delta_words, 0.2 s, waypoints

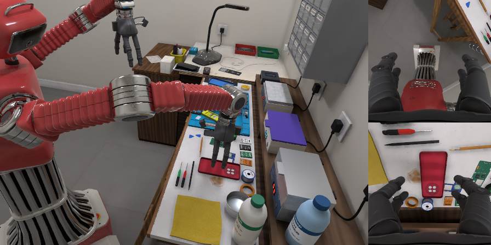R 168 596 647, -1 100 -1, 19 1 98, 99, tips 18 -58 147, 18 57 147, -18 57 147, -18 -57 147. L -203 347 921, 0 100 0, 54 0 -84, 126, tips 18 74 147, 18 -74 147, -18 -74 147, -18 74 147. Camera 1446, 4 58 81, 100 -6 0

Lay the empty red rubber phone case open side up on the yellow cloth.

R right 6 down 6 away 3 cw 1 tipright 1t500500500i500501500m500501500r500499500 L left 1
